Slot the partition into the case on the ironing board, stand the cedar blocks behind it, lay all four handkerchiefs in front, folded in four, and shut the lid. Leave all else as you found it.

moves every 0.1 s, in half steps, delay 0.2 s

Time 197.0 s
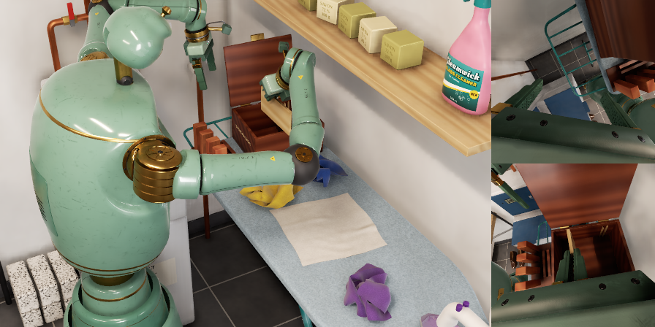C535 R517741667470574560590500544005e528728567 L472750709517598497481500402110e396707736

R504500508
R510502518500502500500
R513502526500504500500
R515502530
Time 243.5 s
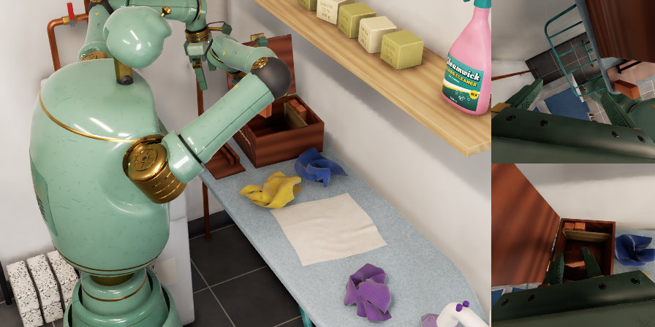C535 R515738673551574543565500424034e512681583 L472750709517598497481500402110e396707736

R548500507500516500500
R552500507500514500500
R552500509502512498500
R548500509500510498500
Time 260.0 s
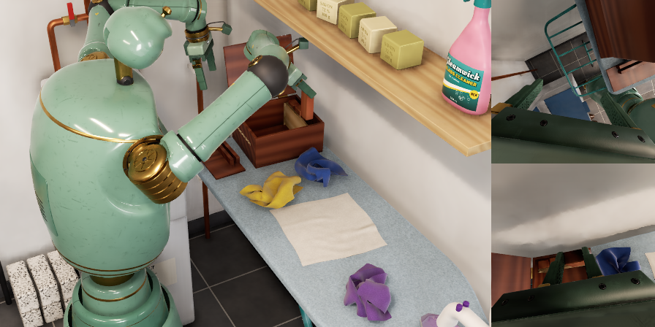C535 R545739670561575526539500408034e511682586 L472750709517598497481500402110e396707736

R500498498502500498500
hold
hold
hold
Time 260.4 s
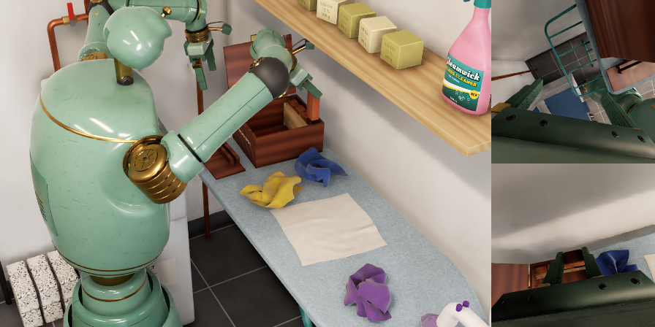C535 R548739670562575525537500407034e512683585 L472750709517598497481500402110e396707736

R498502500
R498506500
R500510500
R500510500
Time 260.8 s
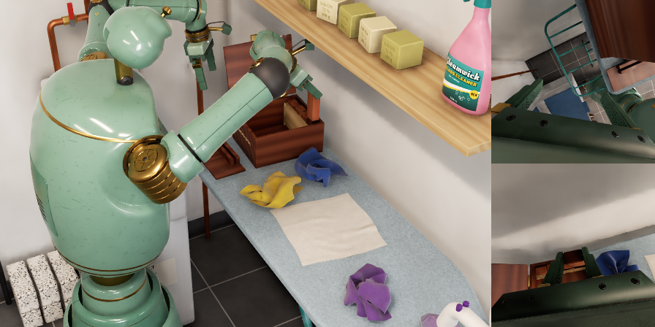C535 R548739670562574525537500407034e512683585 L472750709517598497481500402110e396707736

R498510498
R498510498
R500510498
R500508500
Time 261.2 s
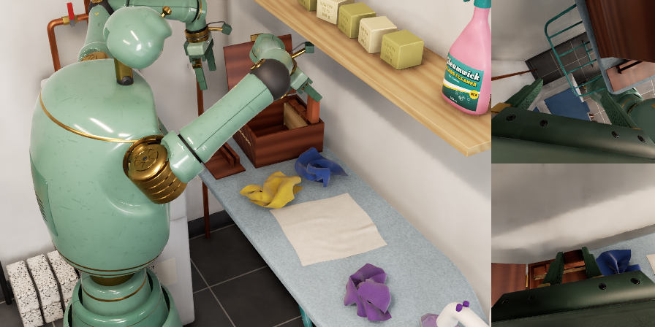C535 R548742670562574525537500407034e512684586 L472750709517598497481500402110e396707736

R498510500
R498510498
R500510498
R500510498
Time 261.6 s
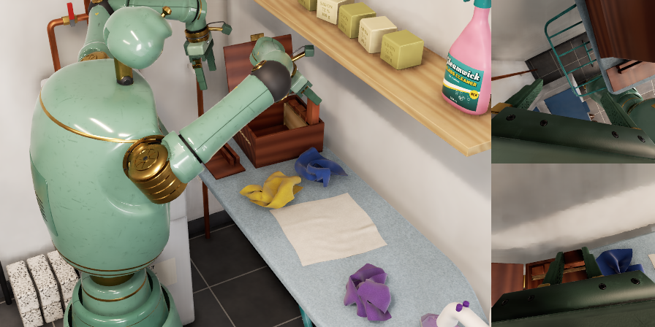C535 R548744670562574525537500407034e512685586 L472750709517598497481500402110e396707736

R498510500
R498510500
R500510500
R500510498
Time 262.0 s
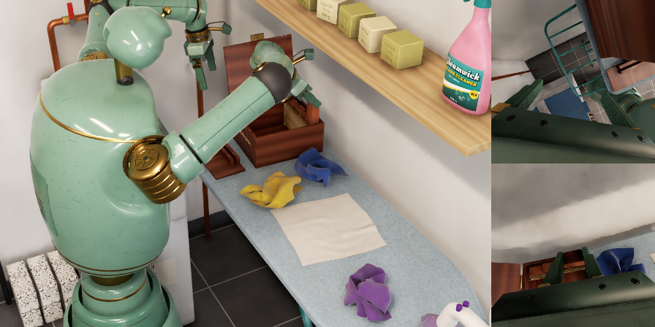C535 R548747670562574525537500407034e513686586 L472750709517598497481500402110e396707736

R498510498
R498510500
R498510500
R500510498
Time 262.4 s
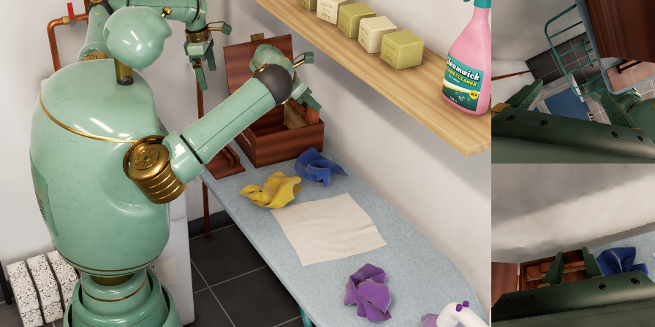C535 R548749670562574525537500407034e513687587 L472750709517598497481500402110e396707736

R500510498
R500510498
R498510500
R498510500
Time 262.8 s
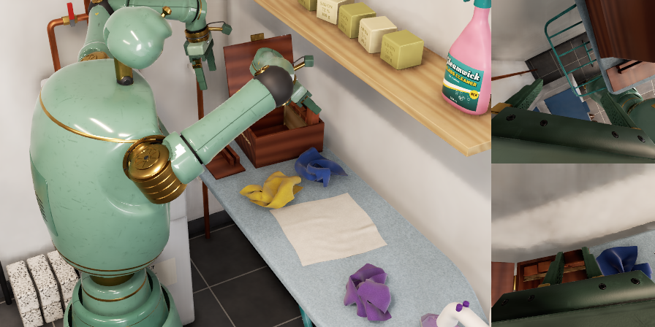C535 R548751670562574525537500407034e514689587 L472750709517598497481500402110e396707736

R500510498
R500510498
R498510500
R498508500
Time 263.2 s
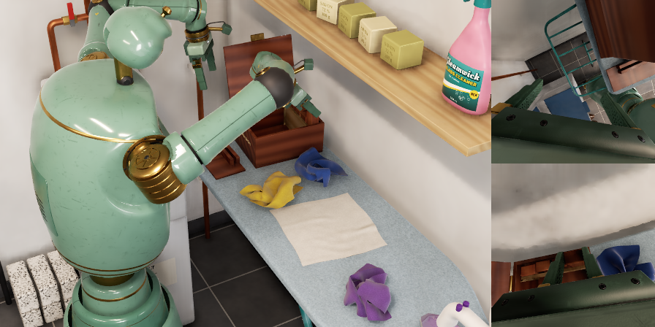C535 R548754670562574525537500407034e514690587 L472750709517598497481500402110e396707736

R498508500
R500508498
R500506498
hold
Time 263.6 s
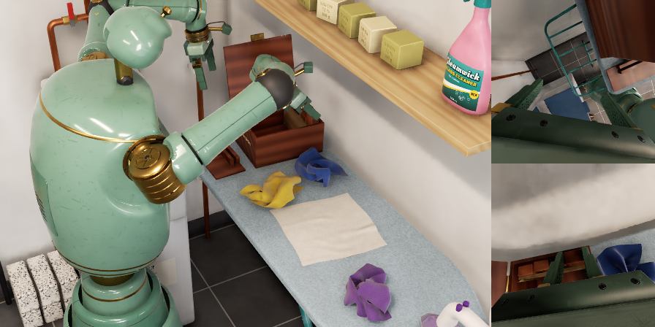C535 R548756670562574525537500407034e514691588 L472750709517598497481500402110e396707736

hold
R498498500500500500510
R498498500500500500506
hold
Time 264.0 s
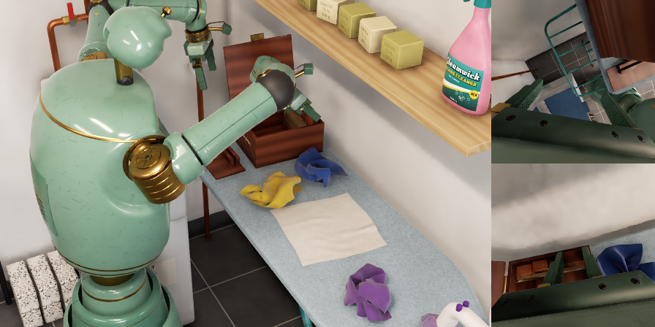C535 R548757670562574525537500407034e515692588 L472750709517598497481500402110e396707736

hold
hold
hold
hold
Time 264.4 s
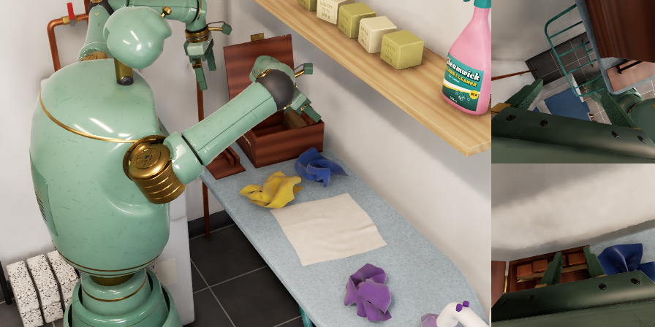C535 R548757670562574525537500407040e515692588 L472750709517598497481500402110e396707736

hold
hold
R500486498500500500503
R500472496500502500510
R494466490
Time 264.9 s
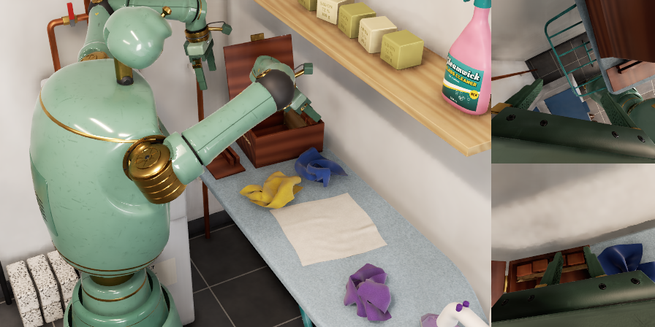C535 R548757670562574525537500407040e515692588 L472750709517598497481500402110e396707736

R490472484
R492482488
hold
hold
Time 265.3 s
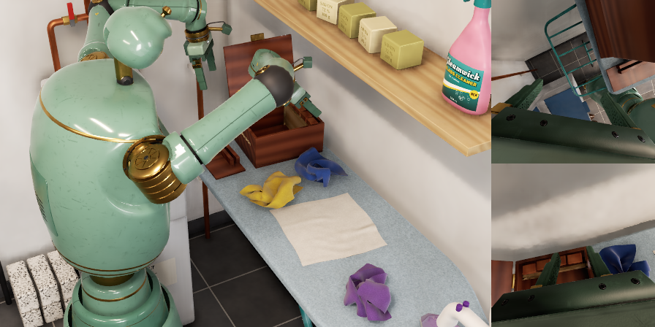C535 R547751668562574525537500407050e514688586 L472750709517598497481500402110e396707736

hold
R496500494498492502500 L498498494500504500500
R492500488496486504503 L496498490502508502496
R490500486494482506500 L496500488502510502500
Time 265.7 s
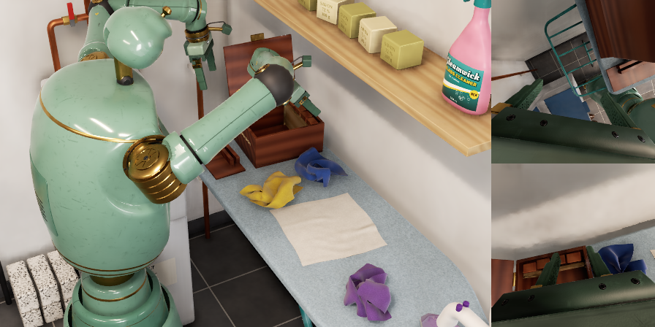C535 R546750667562574525537500407050e514687585 L472750709517598496481500402110e396707736

R490500486494482506500 L496500490502512502493
R488500486494482506500 L494500490500512502500
R488500484496480504500 L494498488500512502500
R488500484494478506500 L494498486502512502500
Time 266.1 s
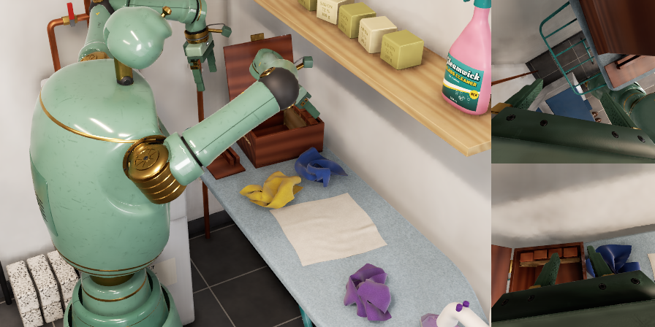C535 R544751665556578529549498413053e516687580 L472750707516599496473501404110e397707736

R488500482494478506504 L494500486502514502494
R485500480494476508500e509494468 L494500486502514502500
R483500480492476508500 L494500484502514502496
R483500478492474508500 L494498482502516502500
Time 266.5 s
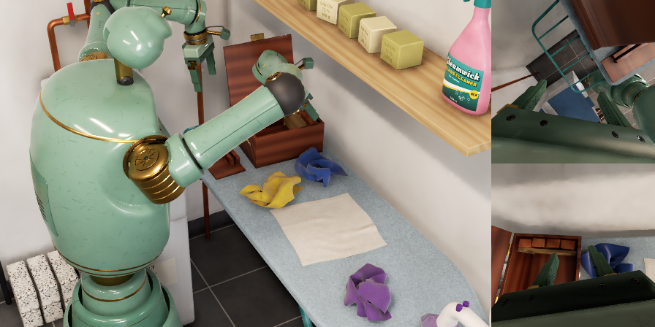C535 R542751661547581534562497422057e519686574 L471750705514599496464501407097e397706736

R483500476492472508505 L492498482502518502496
R481502474492470508500 L492498482502518502500
R479502475492468508500 L494500482502518504496
R479500475490468510500 L492500482502520504500
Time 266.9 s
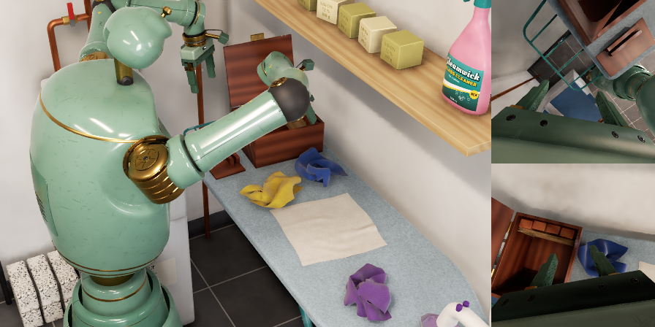C535 R538751657535586538577497436062e521686567 L469750701512599496453502412089e399706736

R481500472490468510506 L492500482502520504495
R481502470490466510500 L491498480502520502500
R479502469490466508507 L491498480502520502496
R483502466490466504500 L491500480502520504500
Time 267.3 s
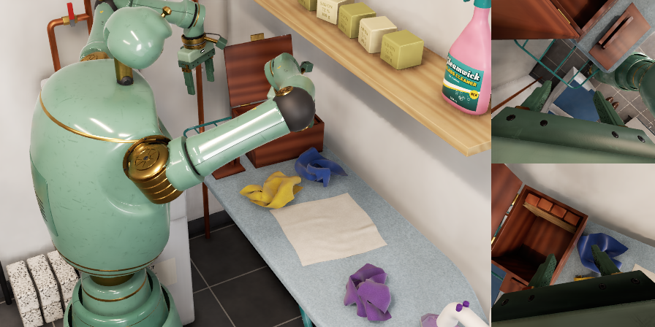C535 R534751651520590539590498456068e523687560 L468750697509600496441502419080e401705736

R485502466490466502507 L491500480502520504496
R487504466490466502500 L492498482502520502500
R487504466490468500506 L492498482502518502496
R487504466492470500500 L492500482502518504500
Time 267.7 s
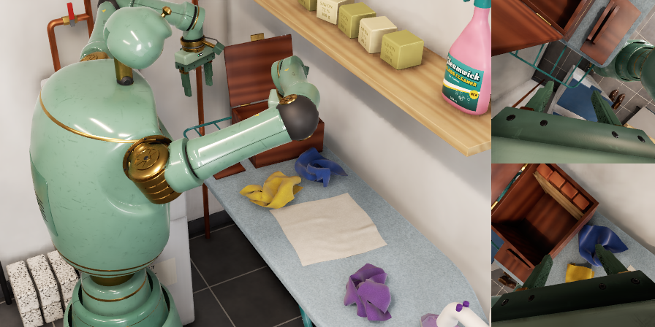C535 R531752644508593536598499481082e525689554 L466750693506600497429502429072e403704736

R487502466492470500506 L494500482502518504497
R489502468492470500500 L494500484502516502500
R489502470492472500505 L494500486502516502497
R489502472492476500500 L492498486502516502500
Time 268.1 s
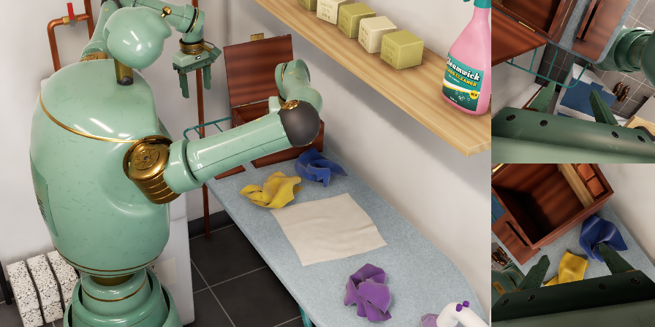C535 R528753637501595531600498504094e525689549 L465750689503600498420501439065e406703735

R491502474492478500504 L494498486502514502500
R491502476494478500500 L494498488502512502500
R493502478494478500504 L496500488502512502495
R493502478494480500500 L496500488500512502500
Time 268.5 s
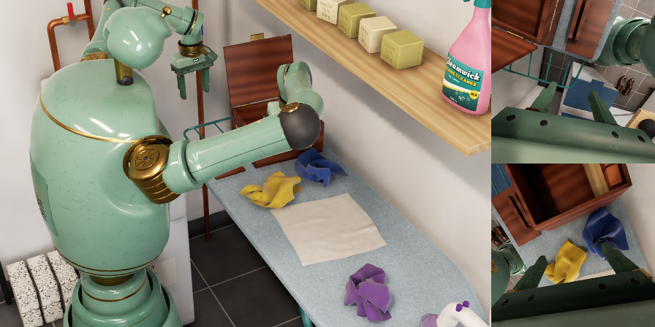C535 R526754631496597525598499522103e525689547 L464750687502600499414501448062e408701735

R493500480494482500503 L496500490500510502500
R491500480494482500500 L494500490502510502500
R494500482496484500500 L494498490502510502500
R496500488
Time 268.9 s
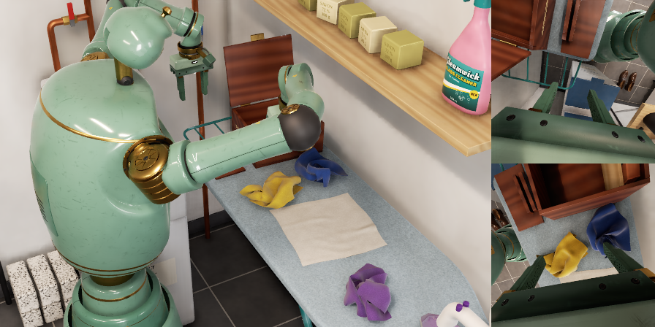C535 R525754627492598521593500536110e525689545 L463750684500600500410500456057e410701735

R498500496 L500500498500502500497
L500500500500500500497
hold
hold
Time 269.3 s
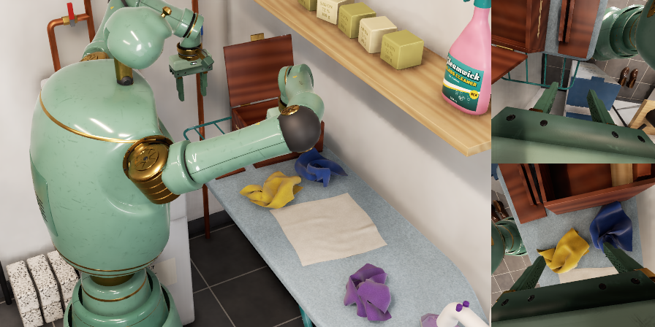C535 R524754625491598519591500541110e525689544 L462750683500600500409500459054e411700734

R498500500500498500500
hold
hold
R500498498
hold
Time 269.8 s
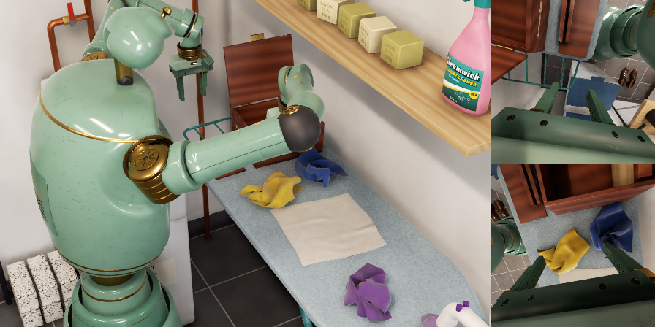C535 R524754625491598519591500542110e525689544 L462750683500600500409500459054e412700734

hold
B500497500
B500489500
B500478500
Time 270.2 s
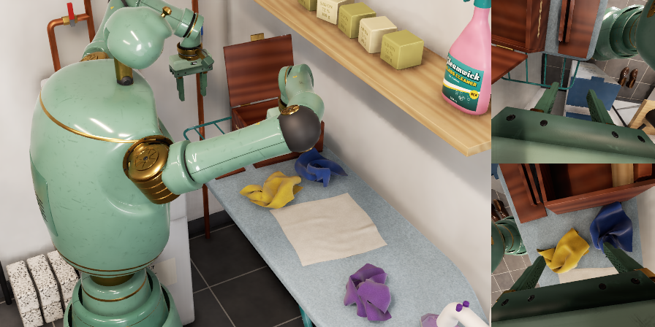C535 R524754625491598519591500542110e525689544 L462750683500600500409500459054e412700734

B501466499
B501456499
B501448499
B501443499
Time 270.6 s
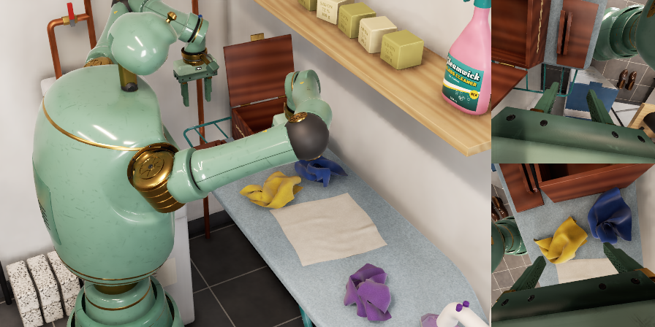C535 R529754615491598519591500542110e528689536 L467750674500600500409500459054e415700727

B501441499
B501441499
B501443499
B501448500
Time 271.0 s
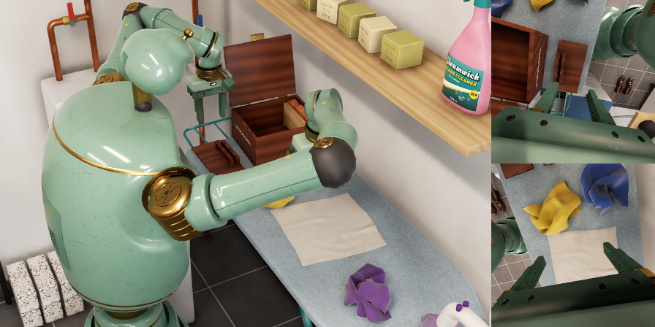C535 R540754593491598519591500541110e538689514 L478750651500600500409500459054e426700705

B501456500
B501466499
B501478499
B500490500
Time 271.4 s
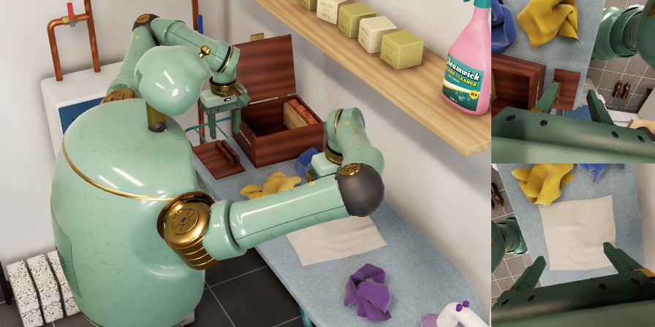C535 R548754573491598519591500541110e547689494 L487749632500600501409500459054e435700685

hold
hold
hold
hold
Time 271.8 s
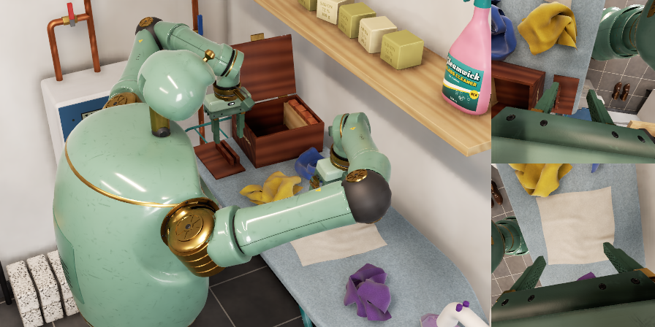C535 R550754570491598519591500541110e550689489 L488750629500600500409500460054e438700680

hold
hold
R504502500498500500497 L514502494
R510506498498502500493 L530504487
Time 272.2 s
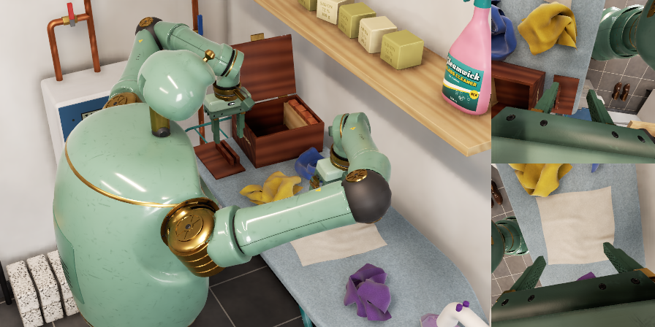C535 R550754570491598519591500541110e550689489 L488750629500600500409500460054e438700680

R514510498498502500500 L538506483500502500500
R516508498496502500496 L540504483
R514508500 L542504481
R516508500496502498495 L545506481500502498497
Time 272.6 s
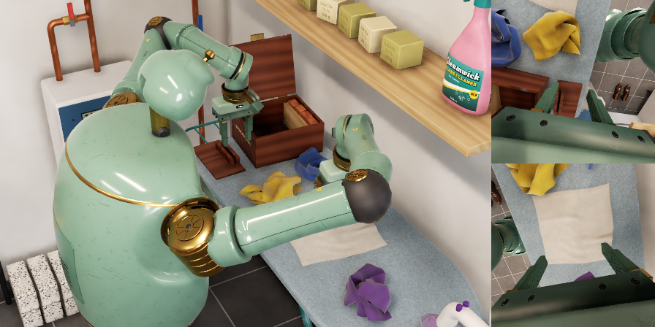C535 R552756570491598517592501540099e550689490 L495751626499600500408500460054e444699679

R520510497496502498500 L551508479
R520512497496502500494 L555508477
R520514497496502500500 L559508476
R522514497494502498493 L561508474498502498500
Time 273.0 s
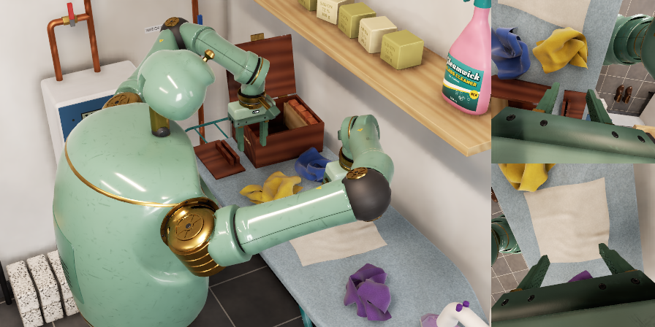C535 R556758570492599514592502539088e550690492 L505752622500600501408500461051e455699676

R524514497494502498500 L565510474
R524514499494502500493 L569514476498502500500
R526514497494502500500 L571520480500502500497
R526514497494504498494 L574524484500504500500
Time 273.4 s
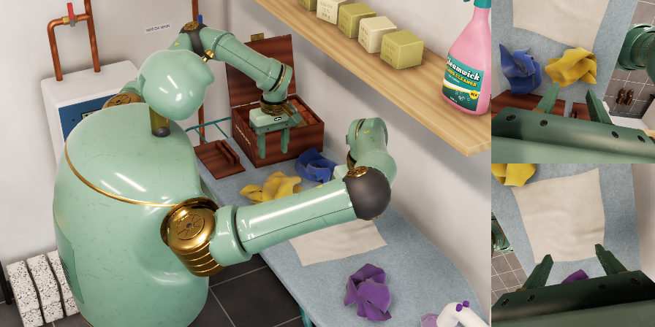C535 R561761570492599510593503537074e551691494 L519755617499600500408499462051e467699670

R526514497494504498500 L572524488498504502500
R524514499494502498494 L570524488
R524514499494502498500 L568524488498502500500
R524514497494502498495 L566524488498504500500
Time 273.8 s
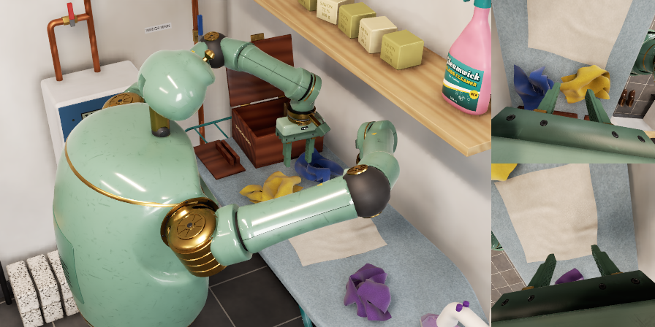C535 R567764569492600506593505535062e551693498 L534760614497600499407497464048e479703663

R522512497496502500500 L562522490500504500500
R520512497496502500495 L558520490500502500497
R518510498496502500500 L552518491500502500500
R516508500496502498497 L548516493500502500500
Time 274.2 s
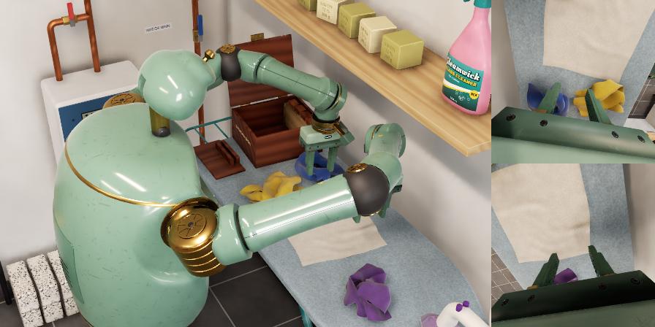C535 R572767569493600502594506534052e552695501 L548765612495600498406495466047e489708654

R514508500496502498500 L544516493500502500500
R514508498496502498496 L542514493498502500500
R514508498 L540512495
R512506500498500500500 L534510495500502500500
